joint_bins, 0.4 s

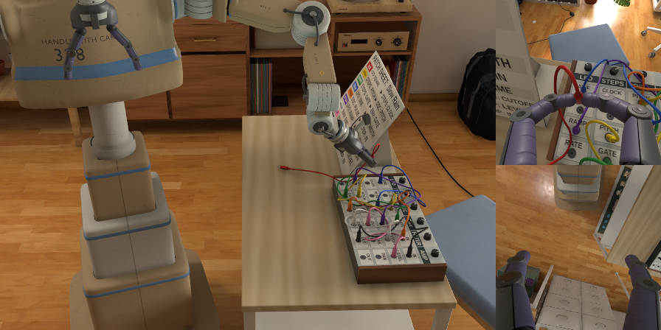R joints 142 -12 -94 79 -84 52 92, 284 11 1239, 0 0 -100, 0 100 0, 126, tips 0 -74 146, 0 74 147. L joints 71 65 -113 81 -64 -46 -68, 290 691 867, 1 72 -69, 100 -3 -1, 5, tips 0 11 130, 0 -10 130. Torso joints 580. Base. Camera 1421 9 1732, -79 22 -57, 28 96 -2

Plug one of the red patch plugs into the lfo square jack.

128 128 128 128 128 128 128 255 128 128 128 128 128 128 116 119 125 111 147 133 122 0 128 129 130 128 127 130 128 128 128 128
